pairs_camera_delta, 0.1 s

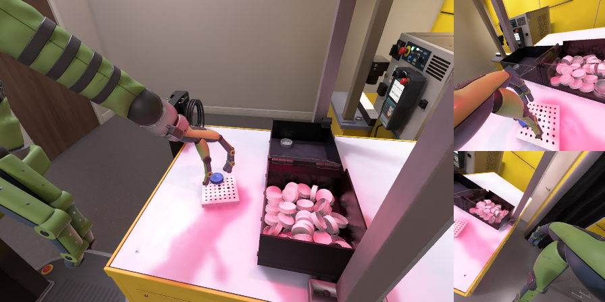R -207 83 221, 3 80 59, 98 10 -19, 118, tips 15 -28 141, 23 110 144, 6 110 144. L -29 62 599, 25 88 42, -79 43 -43, 56, tips 15 -5 146, 23 -76 144, 6 -76 144. Camera 468, -4 -81 -59

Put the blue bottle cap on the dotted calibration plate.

R: position x=+0 y=+0 z=+0 rotation rx=-0.1 ry=+0.0 rz=-0.1 | L: position x=-1 y=-4 z=+2 rotation rx=-7.6 ry=+3.6 rz=-8.6 thumb thumb_x=+0 thumb_y=+0 thumb_z=+0 index index_x=+0 index_y=+0 index_z=+0 middle middle_x=+0 middle_y=+1 middle_z=+0
